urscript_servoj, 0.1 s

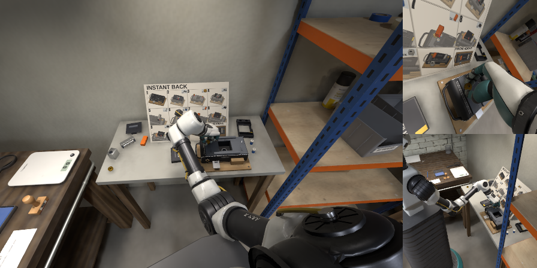R joints 28 -5 77 -40 -93 69, 530 -294 938, 0 0 -100, 27 -96 0, 12, tips 11 34 124, 25 60 125, 7 63 125, -10 42 56, -22 41 51. Torso joints 433. Base. Head -26 46. Camera 67 -38 1537, 63 -30 -72, -44 -90 0
servoj([0.4933, -0.0851, 1.3460, -0.7022, -1.6276, 1.2094])
rq_move(223)
set_thumb([0.011, 0.034, 0.124])
set_index([0.025, 0.060, 0.125])
set_middle([0.007, 0.063, 0.125])
set_ring([-0.010, 0.042, 0.056])
set_little([-0.022, 0.041, 0.051])
set_torso([0.433])
set_base([0.000, 0.000, 0.0000])
set_head([-0.4504, 0.7980])

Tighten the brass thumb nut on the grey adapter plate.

servoj([0.5025, -0.0869, 1.3304, -0.7099, -1.6443, 1.2412])
rq_move(255)
set_thumb([0.024, 0.056, 0.116])
set_index([0.022, 0.048, 0.120])
set_middle([0.006, 0.050, 0.119])
set_ring([-0.010, 0.044, 0.055])
set_little([-0.022, 0.042, 0.050])
set_base([0.000, 0.000, 0.0003])
